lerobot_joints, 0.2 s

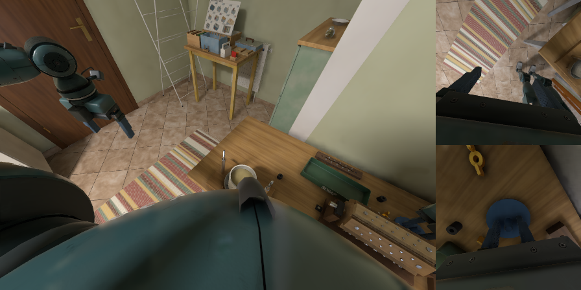R joints 64 70 -119 44 -51 48 -161, 323 -674 22, 0 0 -100, -85 -53 0, 35. L joints -14 100 14 119 98 -85 32, 349 394 302, 0 0 -100, 0 -100 0, 110. Torso joints 508. Base. Camera 103 14 629, 61 12 -79, 19 -98 0
{"right_j1.pos": 63.7, "right_j2.pos": 70.5, "right_j3.pos": -119.4, "right_j4.pos": 44.4, "right_j5.pos": -50.7, "right_j6.pos": 48.1, "right_j7.pos": -161.3, "right_grip.pos": 32, "left_j1.pos": -14.4, "left_j2.pos": 99.8, "left_j3.pos": 14.2, "left_j4.pos": 119.4, "left_j5.pos": 98.1, "left_j6.pos": -84.9, "left_j7.pos": 31.5, "left_grip.pos": 100, "t1.pos": 507.5, "forward.pos": 0.0, "left.pos": 0.0, "turn_left.pos": 0.0}

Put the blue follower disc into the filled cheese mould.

{"right_j1.pos": 63.7, "right_j2.pos": 70.5, "right_j3.pos": -119.5, "right_j4.pos": 44.4, "right_j5.pos": -50.7, "right_j6.pos": 48.1, "right_j7.pos": -160.8, "right_grip.pos": 27, "left_j1.pos": -14.4, "left_j2.pos": 99.8, "left_j3.pos": 14.2, "left_j4.pos": 119.4, "left_j5.pos": 98.1, "left_j6.pos": -84.9, "left_j7.pos": 31.5, "left_grip.pos": 100, "t1.pos": 507.5, "forward.pos": 0.1, "left.pos": -0.1, "turn_left.pos": 0.0}
